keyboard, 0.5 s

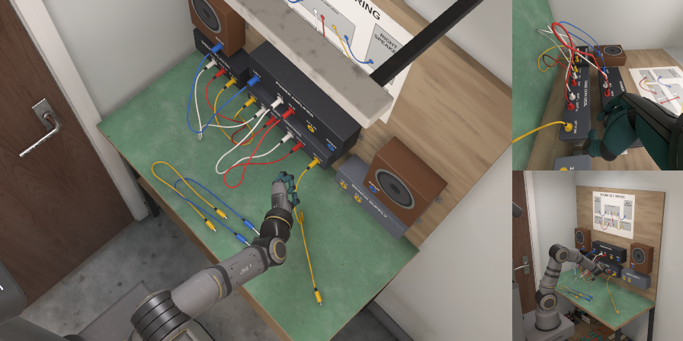R 93 1397 539, 57 66 49, -28 -41 87, 9, tips 14 24 91, 14 55 92, 6 37 62. Base. Camera 1593, 0 92 39, 100 0 0

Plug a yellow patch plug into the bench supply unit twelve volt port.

> d12 f26 s51 k3 e20 l2 x1
